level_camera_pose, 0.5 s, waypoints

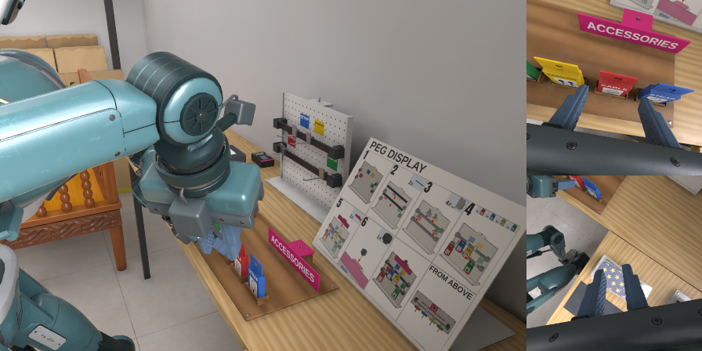R -50 266 423, 10 91 40, 96 1 -28, 22. L -82 487 766, 58 77 28, 44 0 -90, 66. Base. Camera 574, 0 39 92, 100 0 0
R487567356510591540596501472022 L479622442558577528544500410066 B500500500

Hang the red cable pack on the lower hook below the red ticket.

L488633446556578528545500411066
